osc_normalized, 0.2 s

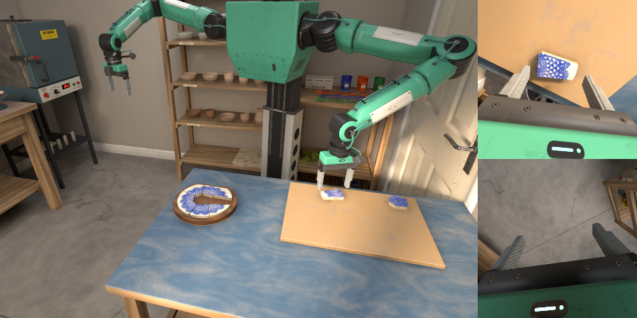R 421 -572 240, 0 0 -100, 0 100 0, 110. L 361 434 60, 0 0 -100, 67 -74 0, 86. Base. Camera 1214 635 611, -72 -50 -48, -56 83 -1

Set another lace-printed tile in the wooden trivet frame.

[0.000, 0.000, 0.000, 0.000, 0.000, 0.000, -1.00, -0.001, 0.004, -0.113, 0.000, 0.000, 0.000, -0.57, 0.000, 0.000, 0.000]
